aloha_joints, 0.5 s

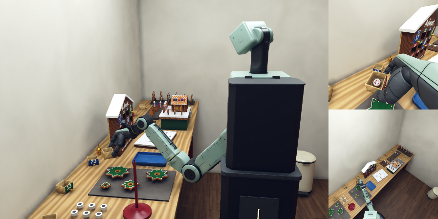R joints -70 35 98 3 -83 48, 283 700 977, -34 49 -81, 82 57 0, 33, tips 19 20 148, 19 91 150, 8 54 76, -13 51 67. Torso joints 545. Base. Camera -1072 160 1611, 95 17 -28, 17 -98 -2
[-1.214, 0.604, 1.714, 0.046, -1.445, 0.834, 0.29, 0.019, 0.020, 0.148, 0.019, 0.091, 0.150, 0.008, 0.054, 0.076, -0.013, 0.051, 0.067, 0.545, 0.000, 0.000, 0.000]

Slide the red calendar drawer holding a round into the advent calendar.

[-1.074, 0.638, 1.725, -0.025, -1.497, 0.901, 0.16, 0.020, 0.040, 0.145, 0.022, 0.072, 0.146, 0.008, 0.053, 0.076, -0.013, 0.051, 0.067, 0.545, 0.000, 0.000, 0.000]
